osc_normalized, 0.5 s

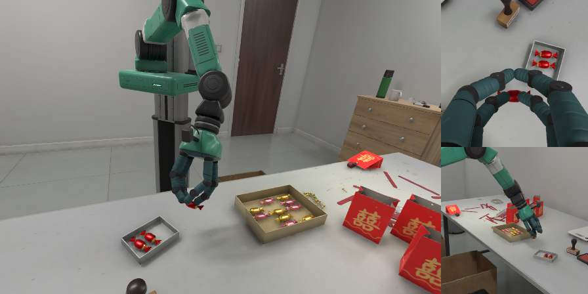R 563 478 106, 53 3 -85, 1 -100 -3, 0, tips 18 -6 146, 18 7 146, -18 12 147, -18 -14 148. Camera 907 662 393, -87 -31 -39, -36 93 8

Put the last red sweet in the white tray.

[0.207, -0.295, -0.226, -0.032, 0.020, -0.229, 1.00, 0.000, 0.000, 0.000, 0.000, 0.000, 0.000, 0.000, 0.000, 0.000, 0.000, 0.000, 0.000]
